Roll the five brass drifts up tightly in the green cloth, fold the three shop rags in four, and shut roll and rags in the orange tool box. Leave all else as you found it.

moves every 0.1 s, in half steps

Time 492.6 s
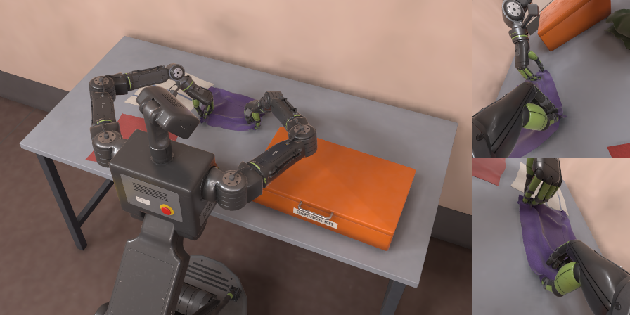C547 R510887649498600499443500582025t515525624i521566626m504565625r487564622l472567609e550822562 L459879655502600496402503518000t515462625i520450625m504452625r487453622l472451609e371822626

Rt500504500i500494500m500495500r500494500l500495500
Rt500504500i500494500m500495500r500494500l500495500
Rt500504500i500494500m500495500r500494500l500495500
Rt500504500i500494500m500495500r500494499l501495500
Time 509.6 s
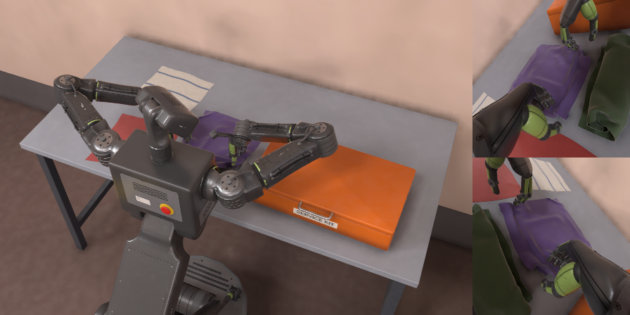C547 R491878594490598481491518598036t515521624i521573625m504572625r487572622l472575609e561801543 L438877619494597478410485459037t515479624i521427625m504427625r487427622l472425609e345810613

hold
L501498498
hold
hold
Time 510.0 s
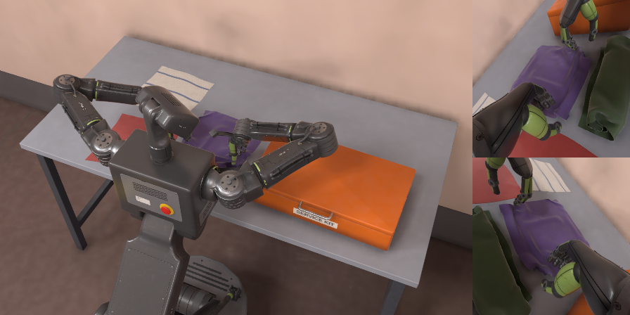C547 R491877594490598481491518598036t515521624i521573625m504572625r487572622l472575609e561801543 L438876619493597478410485459037t515479624i521427625m504427625r487427622l472425609e345809613

hold
R500498500
hold
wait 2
R501490506501504498500 L507488505502496501500
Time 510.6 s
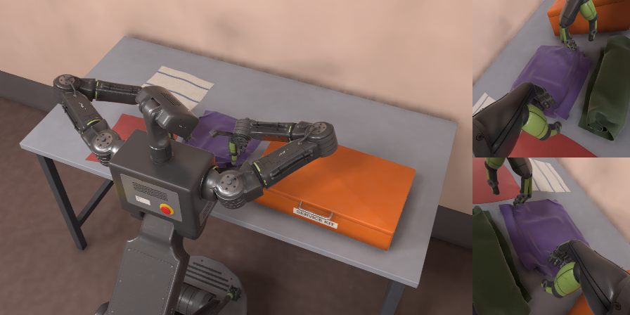C547 R491877594490598481491518598036t515521624i521573625m504572625r487572622l472575609e561801543 L438876619493597478410485459037t515479624i521427625m504427625r487427622l472425609e345810613

R504480515505508496500 L512480514504490501500
R509468526507512493500e490476508 L520470524510482500500
R513464534509514491500e487472508 L527466531514478500500e524474514
R515468538510514492500e489480509 L527470534514478500500
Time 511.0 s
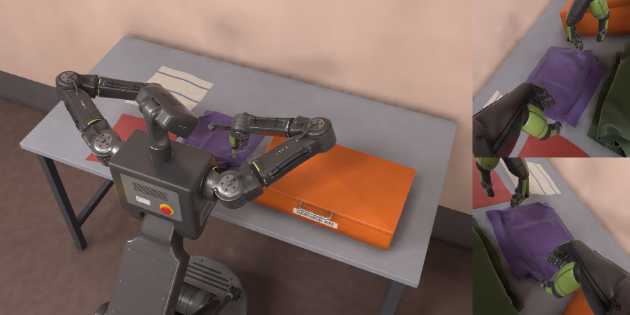C547 R493871600493599486499514599036t515521624i521573625m504572625r487572622l472575609e559796545 L442871624495599484415487448037t515479624i521427625m504427625r487427622l472425609e349806615

R517476539510516492500e489486512 L529478535514476500500
R517486541509516494500e490494515 L528486537511474498500
R519494543510514497500e494502513 L527494538511476495500
R522498542508514499500e495506511 L523498541509476494500
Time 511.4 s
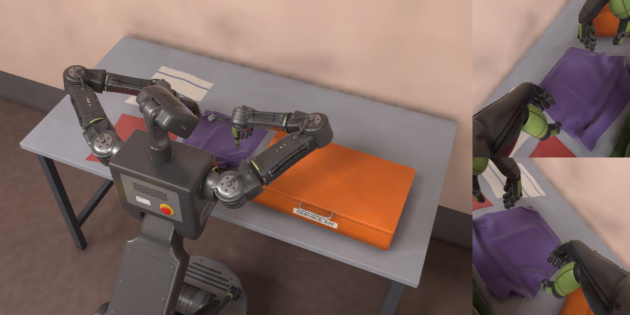C547 R497868609496600494511507599036t515521624i521573625m504572625r487572622l472575609e557795547 L448868633499600492426494433037t515479624i521427625m504427625r487427622l472425609e355804619

R522500542508514499500e494506513 L523498541507474493500
R520500538508512499500e494506513 L521498537506476495500
R517498534508510499500 L518498530505482496500
R514498525506508499500 L516498523505486496500
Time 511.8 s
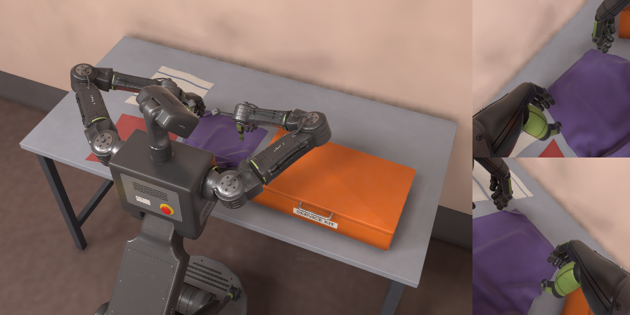C547 R501868618496600499520501598036t515521624i521573625m504572625r487572622l472575609e556796550 L453868641504600496438499421037t515479624i521427625m504427625r487427622l472425609e360804621

R510498517503506500500 L510498517504490498500
R504496508503504500500 L504498508503494500500
hold
hold
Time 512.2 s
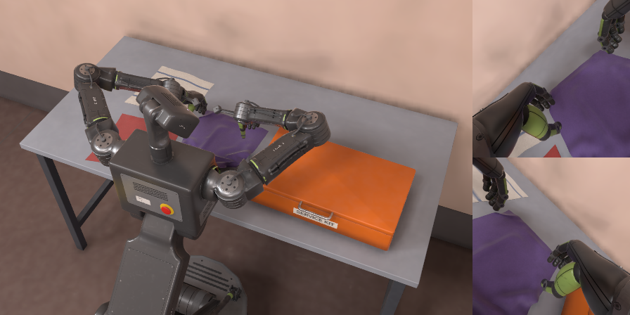C547 R502868621497600501523500597036t515521624i521573625m504572625r487572622l472575609e556797551 L454868644505600498443501418037t515479624i521427625m504427625r487427622l472425609e362804622

hold
hold
R499504494 L498502496
R495510489 L497508493
R494516484500498500500 L498514489501498498500
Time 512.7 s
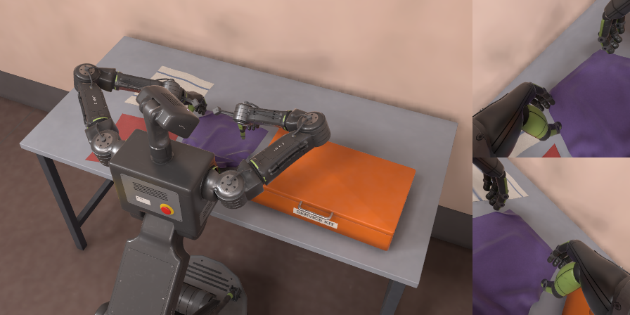C547 R502870620497600501523499597036t515521624i521573625m504572625r487572622l472575609e556797551 L454869643505600498443501418037t515479624i521427625m504427625r487427622l472425609e362805622

R492520480 L498518486501496498500
R492522480500498500500 L496520488500496500500
R493524483500498500500 L496522488500496500500
R495524487500498500500 L497524490500496500500
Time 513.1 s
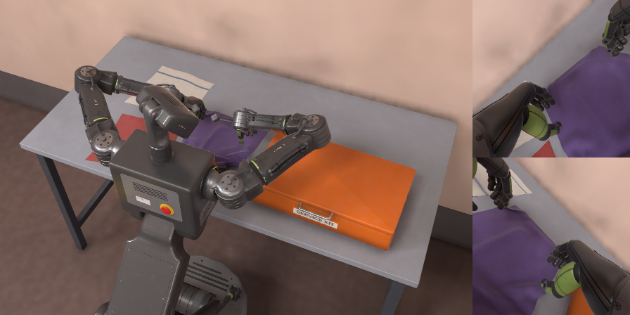C547 R501874617497600501522499598036t515521624i521573625m504572625r487572622l472575609e557800551 L453873641506600499445502417037t515479624i521427625m504427625r487427622l472425609e362808623

R496524488500498500500 L499524492500496500500
R497524490500498500500e499510504 L499524494500496500500
R497526490500498500500 L499524494500496500500e509508504
R498526496 L498526496
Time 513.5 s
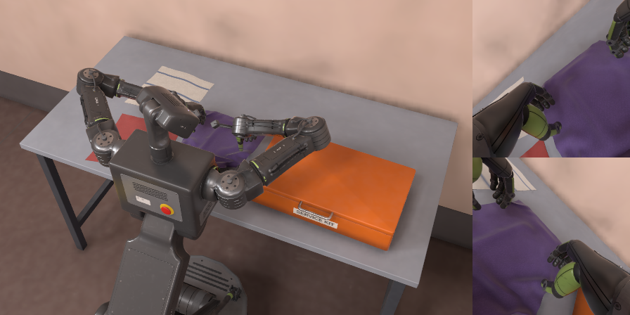C547 R500880615497600501520500598036t515521624i521573625m504572625r487572622l472575609e557803552 L453880640506600499448502415037t515479624i521427625m504427625r487427622l472425609e363811624

R500526497 L500524497
R500524497 L500524497
R498518499 L500520497
R500514500 L500514500
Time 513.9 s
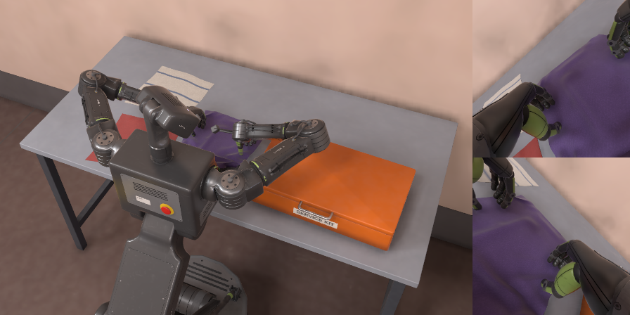C547 R500885614497600501520500598036t515521624i521573625m504572625r487572622l472575609e556807553 L453885640506600499448502415037t515479624i521427625m504427625r487427622l472425609e364814624

R501510498 L501510498
L500506497
hold
hold
Rt500505500i500496500m500496500r500494500l500495500 Lt501495500i500505500m500505500r500505500l500506500
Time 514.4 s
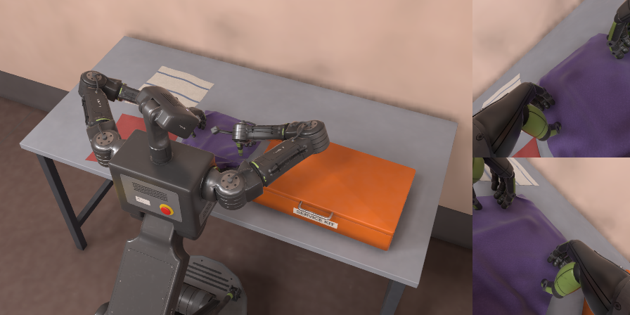C547 R500887614497600501520499598036t515521624i521573625m504572625r487572622l472575609e556808553 L453886640506600499448502415037t514479624i521427625m504427625r487427622l472425609e364814624

hold
Rm500496500r500494500l500495500 Li500505500r500505500l500506500
Rt500504500i500496500m500496500r500494500l500495500 Lt500496500i500505500m500504500r500505500l500505500
Rm500496500r500494500l500495500 Li500505500m500504500r500505500l500505500
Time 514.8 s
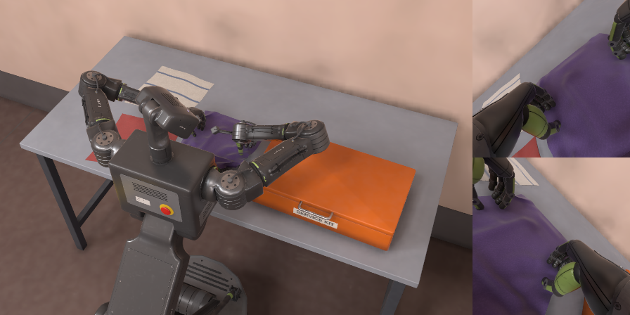C547 R500887614497600501520500598029t515525624i521569625m504568625r487566622l472569609e556808553 L453886640506600499448502415029t515476624i521432625m504432625r487432622l472431609e365814624

Rt500503500i500496500m500496500r500494500l500495500 Lt500496500i500505500m500504500r500505500l501505500
Rt500504500i500496500m500496500r500494500l500495500 Lt500496500i500505500m500504500r500505500l501505500
Rt500504500m500496500r500494500l500495500 Lt500496500i500505500m500504500r500505500l500505500
Rt500504500i500496500m500496500r500494500l500495500 Lt501495500i500505500m500504500r500505500l500505500
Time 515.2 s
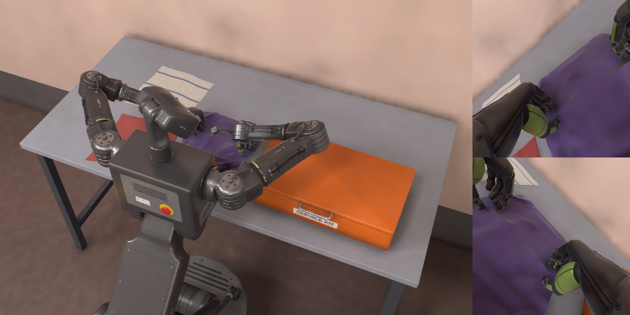C547 R500887614497600501520500598020t515528624i521563625m504562625r487558622l472562609e556808553 L453886640506600499448502415020t514473624i521439626m504438625r487439622l473439609e365814624

Rt500505500i500496500m500496500r500494499l500494500 Lt501495500i500506500m500504500r500505500l500505500
Rt500505500i500496500m500496500r500494499l501494500 Lt501495500i500506500m500504500r500505500l500505500
Rt500505500i500496500m500496500r500494500l501494500 Lt500495500i500506500m500504500r500505500l500505500
Rt500505500i500496500m500496500r500495500l500494500 Lt500495500i500506499m500504500r500505500l500505500
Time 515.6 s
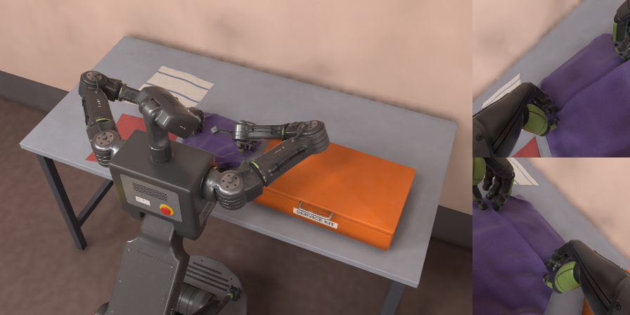C547 R500887614497600501520500598011t515532624i521559625m504558625r487551622l473555609e556808553 L453886640506600499448502415009t515468624i521446626m504442625r487446622l472445609e365814624

Rt500505500i500496500m500496500l500495500 Lt500495500i500506499m500504500r500505500l500505500
Rt500506500i500496500m500495500l500496500 Lt500495500i500505499m500504500r500506500l500505500
Rt500506500i500495500m500495500 Lt500494500i500504499m500504500
Rt499506500i500495500m500495500 Lt500499500m500505500
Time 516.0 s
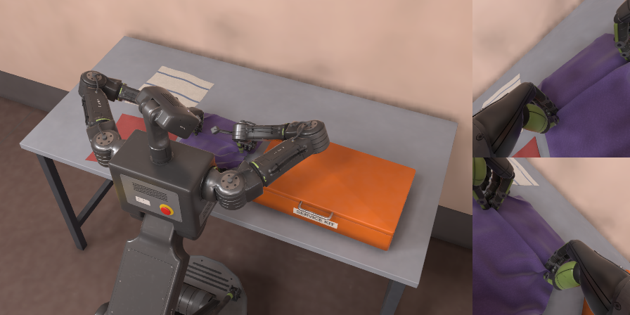C547 R500886614497600501520499598003t516536625i521555626m504553626r487548622l472549610e556808553 L453886640506600499448502415001t515465625i521450625m504447625r487452622l472451609e365814624

Rt499502500i500494500m500494500 Lm500505500
R501506498i499493498m500494499 Lm500505500
Rt500509497i499496498m501497498 Lt501491498m500501499
Rt501521493i499491496m501496497 Lt502481494i499507497m500502498
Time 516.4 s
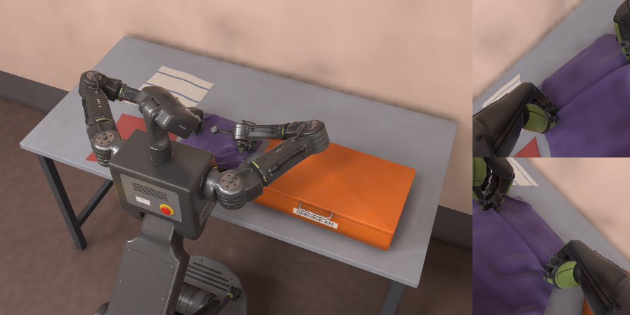C547 R500886615497600501520499598000t515535626i521551625m504549626r487547622l472549609e556808553 L453886640506600499448502415000t515466625i522451625m504451625r487453622l472451609e365814624

Rt502529489i499488495m501494496 Lt503472490i498512495m501504497
Rt503531487i498485494m501492496 Lt503471488i498514494m501506497
hold
Li497516493
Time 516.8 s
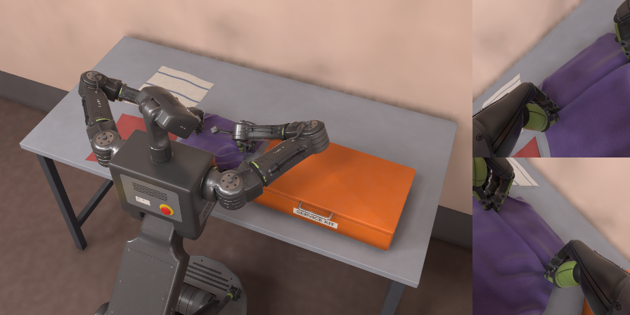C547 R500886615497600501520499598000t514538625i517552626m505551626r487547622l472549609e556808553 L453886640506600499448502415000t516462625i525450626m505450625r487453622l472451609e364814624

Lt502472488m500507497
hold
Rm500492496
hold
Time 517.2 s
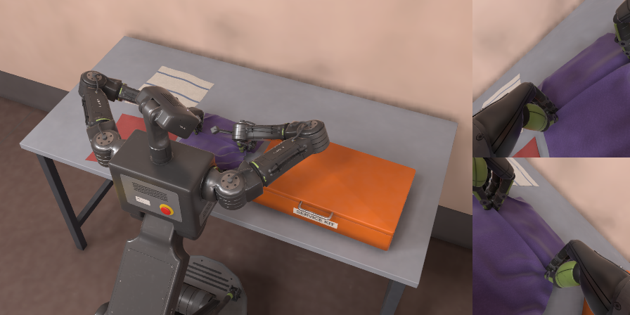C547 R499886615497600501520499598000t514538625i517552626m505551626r487547622l472549609e556808553 L453886640506600499448502415000t514462625i521448626m504451625r487453622l472451609e365814624

hold
hold
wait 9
R502494497 L498494499
R502482497 L498482499
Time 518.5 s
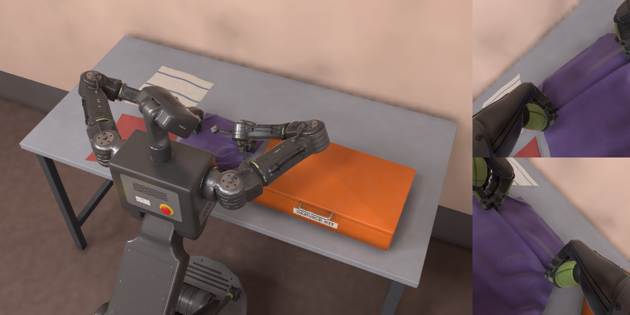C547 R500886615497600501520500598000t514539625i517552626m504551626r487547622l472549609e556808553 L453885640506600499448502415000t514461625i521448626m504450625r487453622l472451609e364814624

R502464501 L501464498
R500450503e500464490 L501448498i499519492e501468498
R500448503e500462490 L503446500
R502452504e500468490 L502450501
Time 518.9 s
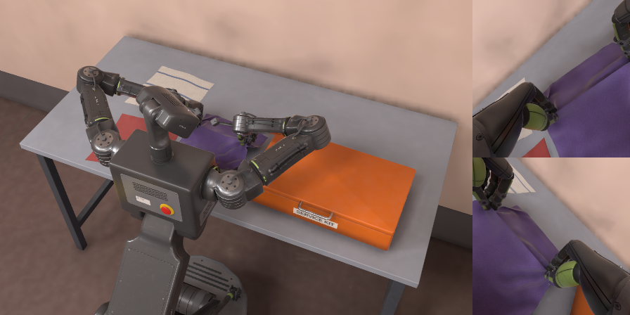C547 R500876616497600501520500598000t514539625i517552626m504551626r487547622l472549609e556802551 L454875640506600499448502415000t515461624i518446626m504453624r487453622l472451609e364808623

R506454509503500500500e500474490 L503452507503498500500i501520492
R507456515 L505456511
R507456517504500498500 L506458512504500498500
R509458521 L508458516
